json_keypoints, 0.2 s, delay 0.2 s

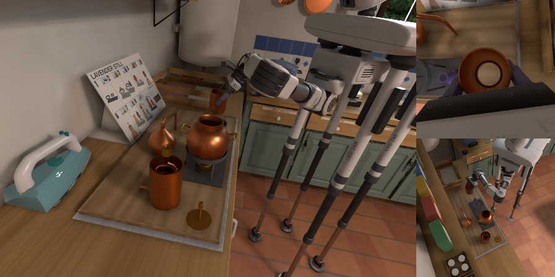R 528 -293 138, 53 -22 -82, -37 -93 1, 81. Base. Camera 1006 590 524, -39 -76 -52, -91 39 11
{"arm": {"points": [464.8, -266.9, 236.6, 547.1, -246.1, 137.9, 509.4, -339.9, 138.5]}, "base": [0.0, 0.0, 0.000]}

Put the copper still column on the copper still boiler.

{"arm": {"points": [499.1, -211.1, 316.6, 578.6, -189.5, 218.1, 550.4, -276.2, 218.5]}, "base": [0.0, 0.3, 0.000]}
